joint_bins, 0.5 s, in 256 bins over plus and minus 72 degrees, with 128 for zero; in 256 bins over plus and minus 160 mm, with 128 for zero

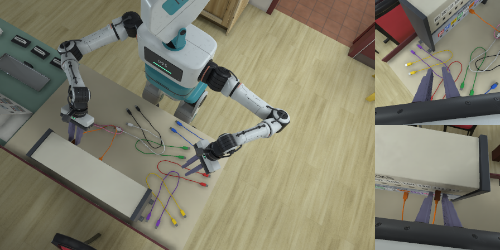R joints 76 32 -64 96 55 -91 51, 608 -148 975, 50 3 -86, 7 -100 0, 24. L joints 118 88 -100 119 100 -75 -1, 444 344 1031, 42 -27 -87, -55 -84 -1, 24. Torso joints 337. Base. Camera 710 347 2099, -38 -10 -92, -54 83 13

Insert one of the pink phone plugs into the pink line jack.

131 132 132 137 131 119 135 47 128 128 128 128 128 128 128 48 128 128 128 128
